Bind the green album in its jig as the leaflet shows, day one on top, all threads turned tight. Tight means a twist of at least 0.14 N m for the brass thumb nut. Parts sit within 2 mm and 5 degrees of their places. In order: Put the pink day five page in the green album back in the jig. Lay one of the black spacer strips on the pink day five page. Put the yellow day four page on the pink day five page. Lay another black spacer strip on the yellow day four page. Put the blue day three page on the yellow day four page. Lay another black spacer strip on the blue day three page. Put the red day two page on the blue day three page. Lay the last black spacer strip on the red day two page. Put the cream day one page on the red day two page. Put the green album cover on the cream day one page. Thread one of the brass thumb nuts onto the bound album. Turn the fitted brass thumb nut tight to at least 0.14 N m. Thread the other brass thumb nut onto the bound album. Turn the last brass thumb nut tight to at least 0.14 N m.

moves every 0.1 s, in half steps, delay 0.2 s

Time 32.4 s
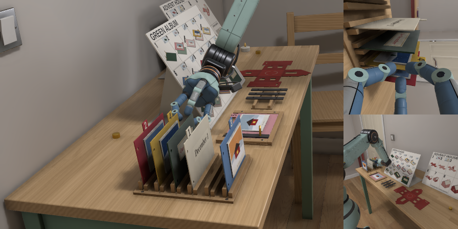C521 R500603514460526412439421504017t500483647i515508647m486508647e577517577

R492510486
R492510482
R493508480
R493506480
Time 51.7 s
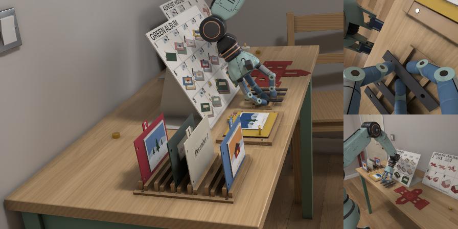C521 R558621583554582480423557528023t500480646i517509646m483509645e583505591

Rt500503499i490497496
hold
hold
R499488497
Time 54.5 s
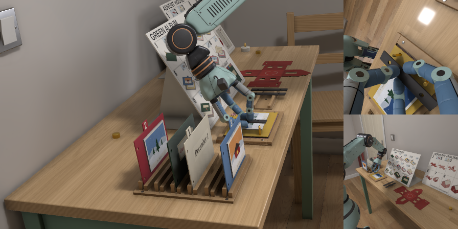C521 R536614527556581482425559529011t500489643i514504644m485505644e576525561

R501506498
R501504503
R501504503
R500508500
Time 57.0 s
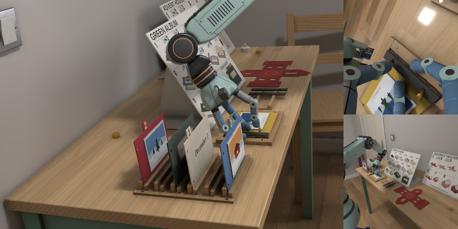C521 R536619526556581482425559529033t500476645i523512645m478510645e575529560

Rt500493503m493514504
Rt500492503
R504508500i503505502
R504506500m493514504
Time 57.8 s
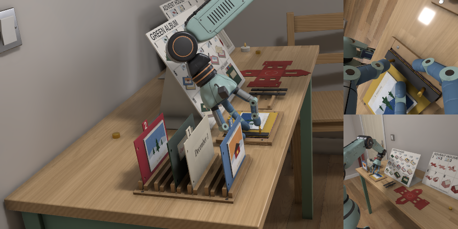C521 R536618526556581482425559529040t500470648i524516648m477513647e575528560

R501472498495496507500i491492499m506494499
R501468496490496515500t500509499i493493499
R501472492484492526500t500504499i493495499m507493498
R502478488476490534500t500504498i496497498m505496498
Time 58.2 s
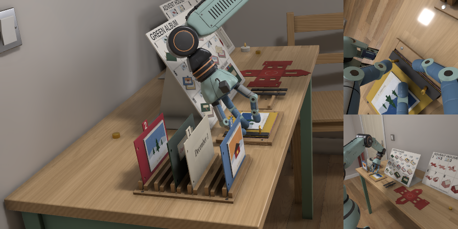C521 R536614525555582482423558527033t500479648i521514648m478516649e576524560

R501486485473488541500t500508496i491495495m509494495
R501488485473488543500t500501500i499499500m502498500
R504488484471488542500t500498501
R503490486471488542500t500496502
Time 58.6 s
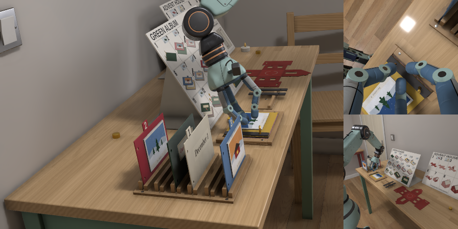C521 R536610523535589471410540514015t500486645i514508645m486509645e583507564

R501492485471488542500
R501492485471488542500
R501492487473488543500
R501490487473488543500
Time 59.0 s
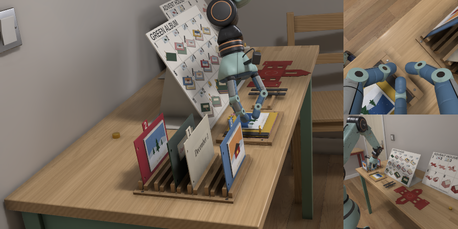C521 R536608519510588453401511499017t500484646i514508647m486508647e591495568

R501492485471488542500
R501494485470488544500
R501494485470488544500
R499492485472488545500
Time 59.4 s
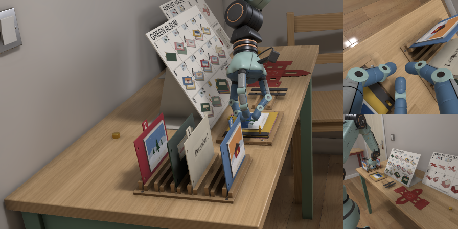C521 R536606515489576436403478492017t500484647i514508647m486508647e595490572

R497492486472488545500
R498494484470486544500
R499494485470486544500
R496496483474490539500
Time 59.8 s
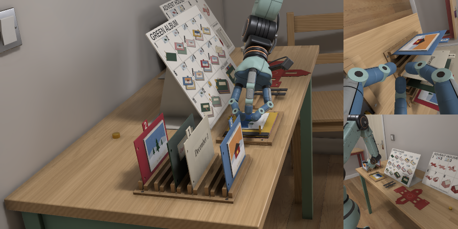C521 R536604512473554420416446492017t500484647i514508647m486508647e592493574

R494502476479492533500
R494508472485494522500
R492510471493496512500
R495508479
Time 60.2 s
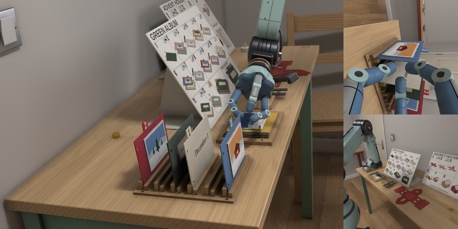C521 R535602507468530410435424498017t500484647i514508647m486508647e585503574

R497504490
hold
hold
hold
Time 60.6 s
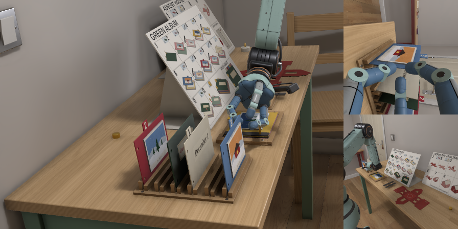C521 R533604503468525409440420499017t500484647i514508647m486508647e582507571

R497504490
R492506482
R490508475
R489508472498500499500
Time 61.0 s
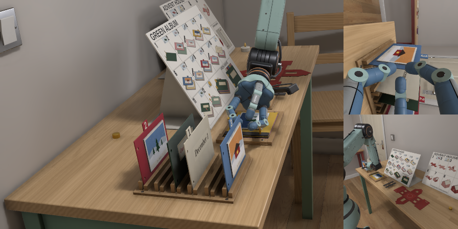C521 R533604502468525409439420499017t500484647i514508647m486508647e582507571

R491508473
R492506476
R493506478
R494504483
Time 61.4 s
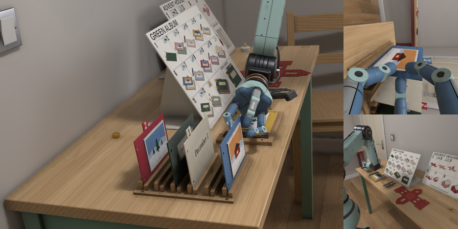C521 R531606496469525408439421500017t500484647i514508647m486508647e581510567

R495502490
hold
hold
Rt500505500i495497500m505498500
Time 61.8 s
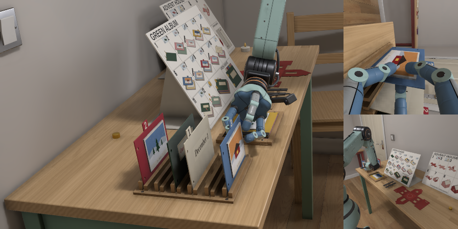C521 R529607493468525408439421500017t500484647i514508647m486508647e581511565

hold
Rt500505500i495497500m505497500
Rt500505500i495497500m505497500
Rt500501500i494497499m500499499
Ri493497499
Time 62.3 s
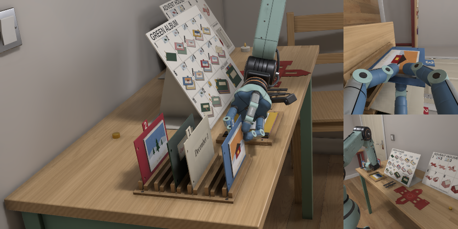C521 R530607493468525408439421500008t500488647i511506647m489507647e581511565

Rt500506497i493497496m509494495
Rt500514493i484492489m520489489
Rt500520488i476487480m528484480
Rt500520488i475487479m528484479
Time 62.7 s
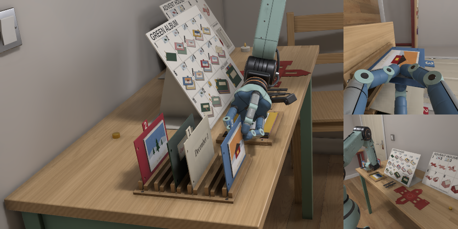C521 R530607493468525408439421500003t500491646i507503647m489506647e581511565

hold
Ri476488481
Rt500518488
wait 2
R499486502
R500472506
R504460519
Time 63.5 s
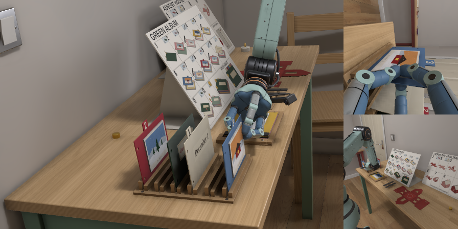C521 R530607493468525408439421500000t500493645i506502646m491506647e581511565

R509454533
R517450556
R523452575m527483479
R529460586
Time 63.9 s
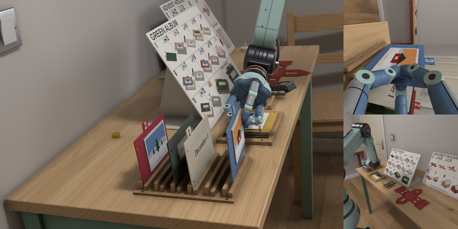C521 R530599497468525408439421500000t500493645i506502646m491506647e584504568

R531470591
R534478596
R535486597
R532494589499500491500
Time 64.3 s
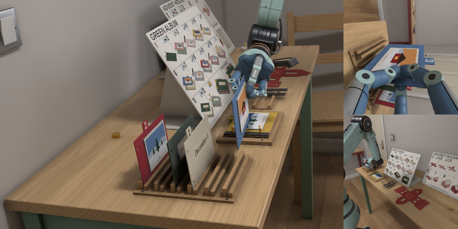C521 R536590515468525409439421500000t500493645i506502646m491506647e590495579

R524498582496502481500
R518506571493504469500
R510510562491506458500
R507514554490506449500
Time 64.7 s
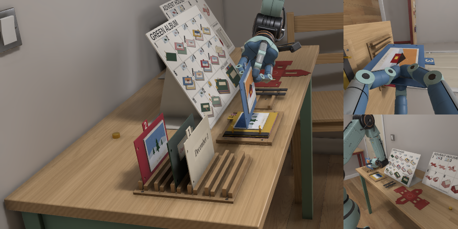C521 R542588532468525409436423501000t500493645i506502646m491506647e595491591

R507514550489506446500
R505514549489508446500
R506516552490508447500
R506514552489508446500
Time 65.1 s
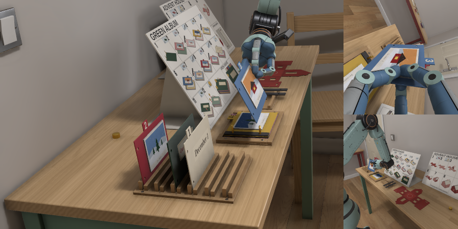C521 R545590545473528408415449509000t500493645i506502646m491506647e595492598

R505514549489508446500
R505516549489508446500
R505514549489508446500
R506514552489508446500
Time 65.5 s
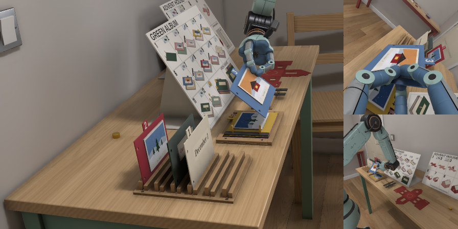C521 R547594557480530407402493518000t500493645i506502646m491506647e594496604

R505514549489508446500
R504516546490508449500
R503518542490508453500
R501524526492506465500
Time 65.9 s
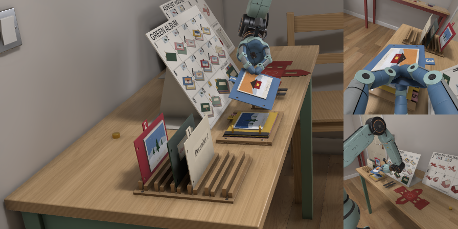C521 R548597568487529405409533523000t500493645i506502646m491506647e592501611

R497528507496504477500
R494528493498502489500
R496524488
R497514490
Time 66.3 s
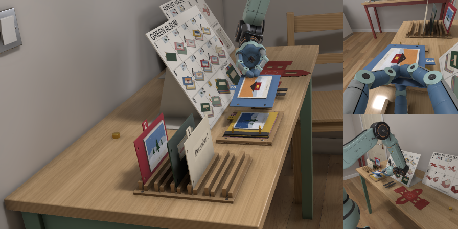C521 R548602574490526404422558524000t500493645i506502646m491506647e590507615

hold
hold
hold
R492502477502500501500
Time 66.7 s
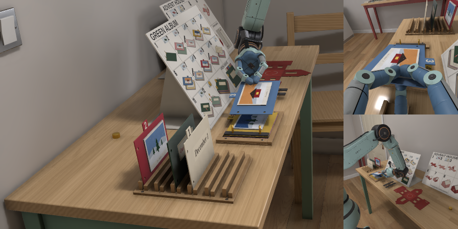C521 R548605572490526404423559524000t500493645i506502646m491506647e588510615

R483502455501500503500
R483502450503500503500
R485502460
R490500470501502503500
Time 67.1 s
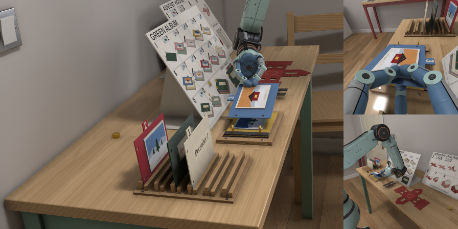C521 R545605566490527404423558525000t500493645i506502646m491506647e587510612

R493502478
R495502485
R495504490
R498506495
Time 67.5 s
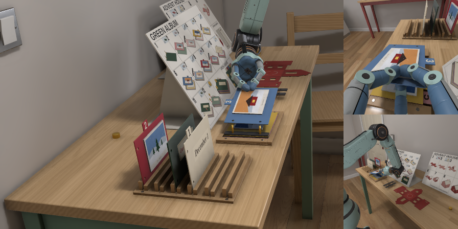C521 R543606560489528405422557526000t500493645i506502646m491506647e585509608

R498506495
R499506497
R501508498
R499512497505500498500
